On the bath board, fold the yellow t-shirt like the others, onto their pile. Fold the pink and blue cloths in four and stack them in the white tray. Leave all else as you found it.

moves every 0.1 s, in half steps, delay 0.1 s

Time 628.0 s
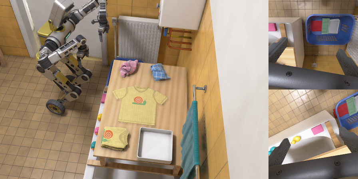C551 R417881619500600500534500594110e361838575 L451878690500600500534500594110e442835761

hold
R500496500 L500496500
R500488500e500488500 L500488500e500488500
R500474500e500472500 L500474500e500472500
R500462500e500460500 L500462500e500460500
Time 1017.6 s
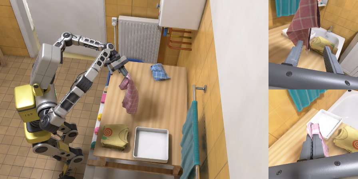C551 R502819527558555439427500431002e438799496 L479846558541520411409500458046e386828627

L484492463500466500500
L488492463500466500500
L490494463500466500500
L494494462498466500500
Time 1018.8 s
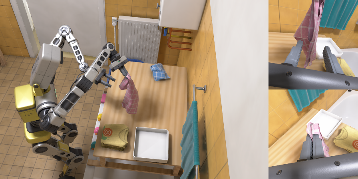C551 R502819527558555439427500431002e438799496 L478843533591520463462500407046e398804611

L543506481
L551510483
L549510487
L539508492
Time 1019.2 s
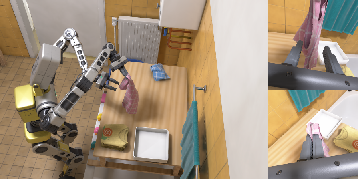C551 R502819527558555439427500431002e438799496 L488844529593520469468500405046e406806604

L520504497
hold
L500500500
hold
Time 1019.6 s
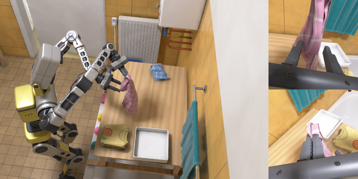C551 R502819527558555439427500431002e438799496 L492845528593520468468500405046e408806603

hold
hold
hold
hold
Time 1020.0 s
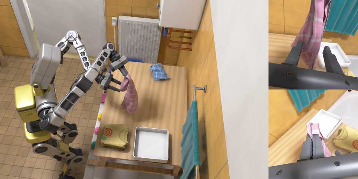C551 R502819527558555439427500431002e438799496 L492845528593520468468500405046e408806603

hold
hold
hold
hold
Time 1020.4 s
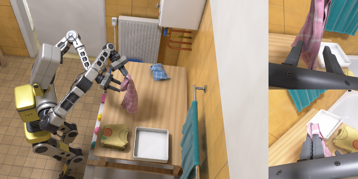C551 R502819527558555439427500431002e438799496 L492845528593520468468500405046e408806603

hold
hold
hold
hold
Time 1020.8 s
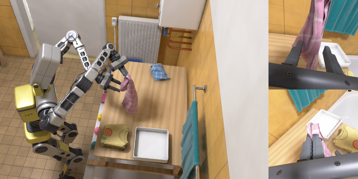C551 R502819527558555439427500431002e438799496 L492845528593520468468500405046e408806603

hold
L494498504500502500522
L488498507500506500500
L479496513500512498500
L475496517500518498500
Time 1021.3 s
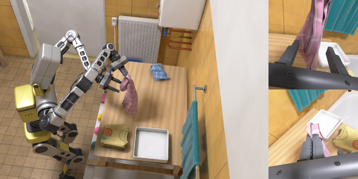C551 R502819527558555439427500431002e438799496 L489845529591519464464500407068e405807607

L473496518500518500500
L473496518500518500500
L477494515500516500500
L483498511500510500500
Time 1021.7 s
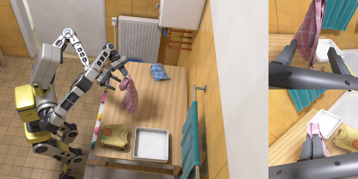C551 R502819527558555439427500431002e438799496 L484844533586519453452500412068e397810615

L492498504500506500500
L498500500500502500500
hold
hold
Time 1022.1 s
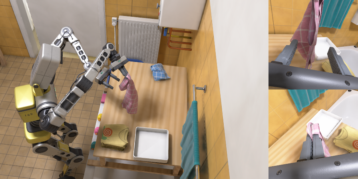C551 R502819527558555439427500431002e438799496 L483843534585519451450500414068e396810616

hold
hold
hold
hold
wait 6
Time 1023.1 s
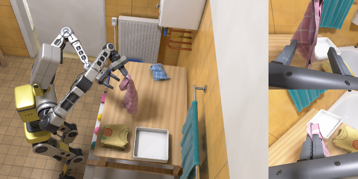C551 R502819527558555439427500431002e438799496 L483843534585519451450500413068e396810616

hold
hold
hold
hold
L506500498
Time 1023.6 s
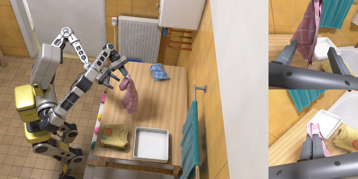C551 R502819527558555439427500431002e438799496 L483843534585519451450500413068e396810616

L514500495
L523502489
L529502486
L531502486
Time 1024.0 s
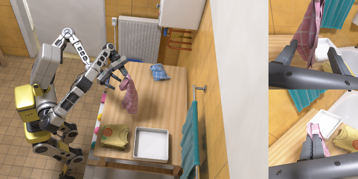C551 R502819527558555439427500431002e438799496 L488844531585519451450500413068e399811614

L531504488500502500500
L525504489
L516502493
L508500496
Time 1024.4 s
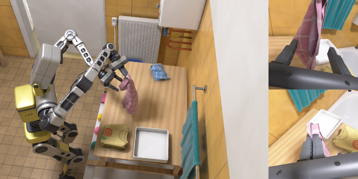C551 R502819527558555439427500431002e438799496 L493844529585519450449500414068e403812611

hold
hold
hold
hold
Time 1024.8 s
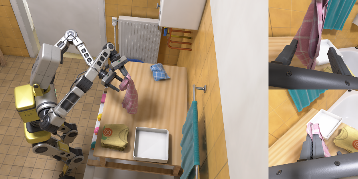C551 R502819527558555439427500431002e438799496 L493844529585519450449500414068e404812611

hold
L500500498500500500460
L500500496500500500460
L502500494500500502460
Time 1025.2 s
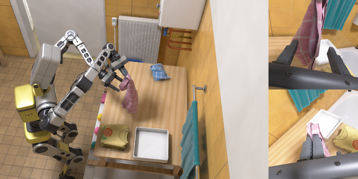C551 R502819527558555439427500431002e438799496 L493844529584519450449500414035e404812610

L502500494500500502465
hold
hold
hold
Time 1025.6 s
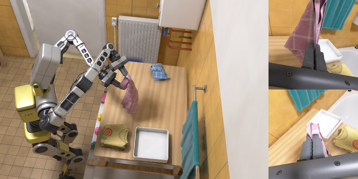C551 R502819527558555439427500431002e438799496 L493844528584520450449500414002e404811609

hold
hold
hold
hold
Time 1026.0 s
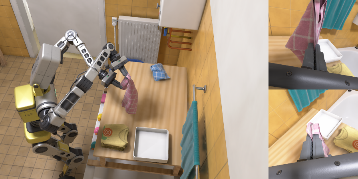C551 R502819527558555439427500431002e438799496 L493844528584520450449500414002e404811609

hold
hold
hold
hold
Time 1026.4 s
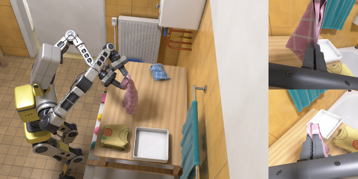C551 R502819527558555439427500431002e438799496 L493844528584520450449500414002e404811609

hold
hold
hold
hold
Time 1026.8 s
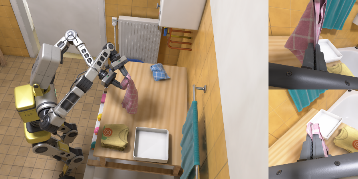C551 R502819527558555439427500431002e438799496 L493844528584520450449500414002e404811609

hold
hold
hold
R502496498504500500500 L502496504504500500500
R504492496510498501500 L501492510510500501500
